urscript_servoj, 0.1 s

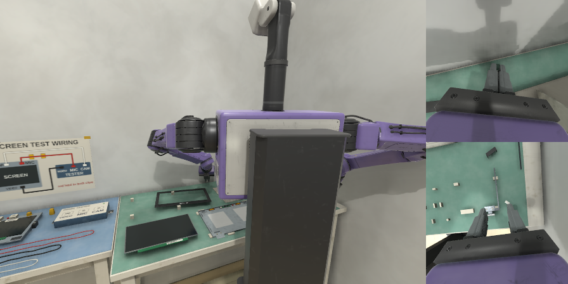R joints 86 109 60 128 56 44 -8, 362 -401 75, 40 16 -90, 37 -93 0, 44. L joints 76 37 72 82 28 49 58, 652 180 44, 61 -5 -79, -9 -100 0, 6. Torso joints 819. Base. Camera -531 214 538, 98 -6 -21, -6 -100 1
servoj([1.5025, 1.9025, 1.0518, 2.2388, 0.9721, 0.7747, -0.1412]) # right
rq_move(136) # right
servoj([1.3301, 0.6388, 1.2614, 1.4356, 0.4929, 0.8471, 1.0061]) # left
rq_move(238) # left
set_torso([0.819])
set_base([0.000, 0.000, 0.0000])

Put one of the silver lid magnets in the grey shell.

servoj([1.5023, 1.9040, 1.0522, 2.2415, 0.9693, 0.7756, -0.1394]) # right
servoj([1.3383, 0.7202, 1.2449, 1.5139, 0.5227, 0.7619, 0.9382]) # left
set_base([0.000, 0.000, -0.0002])
